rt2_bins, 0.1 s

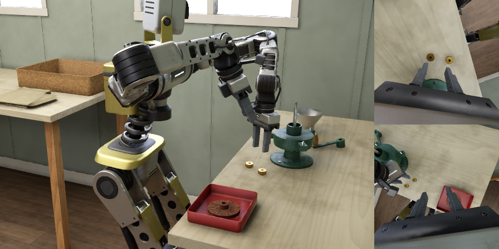R 379 -142 1064, 36 21 -91, 50 -86 0, 46. L 378 59 894, -3 -2 -100, -76 65 1, 42. Base. Camera 638 -1287 1425, -34 88 -32, 93 36 0

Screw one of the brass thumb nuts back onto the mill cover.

0 128 128 128 128 128 128 149 131 124 119 130 127 126 158 128 128 128
